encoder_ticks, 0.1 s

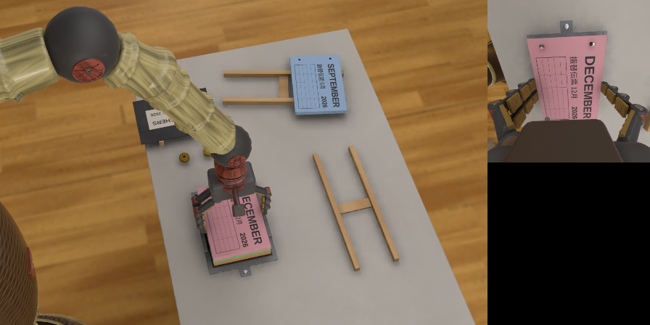R joints -4 45 27 82 -1 26 -84, 636 38 38, -1 -1 -100, 100 -1 -1, 127. Torso joints 392. Base. Camera 481 -736 1455, 13 54 -83, 97 -24 -1
2004,2558,2355,2982,2031,2346,1090,127,392,0,0,2048

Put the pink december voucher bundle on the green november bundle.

2003,2556,2357,2984,2027,2338,1089,132,392,0,0,2048
